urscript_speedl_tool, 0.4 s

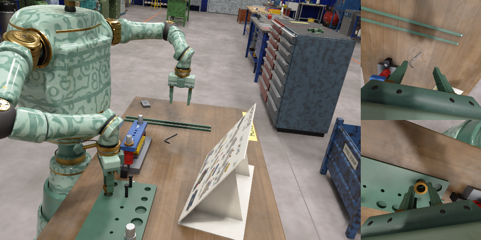R -173 612 811, 0 100 0, -40 0 91, 33. L 41 499 1290, 0 100 -1, 100 0 -10, 66. Base. Camera 663, 4 42 91, 100 -9 0

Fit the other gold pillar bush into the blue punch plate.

speedl(in_tool([-0.047, 0.068, -0.200, -0.02, -0.01, -0.02]), a=5) # right
rq_move(202) # right
speedl(in_tool([0.000, 0.000, 0.000, 0.00, 0.00, 0.00]), a=5) # left
rq_move(103) # left
set_base([0.000, 0.000, 0.000])
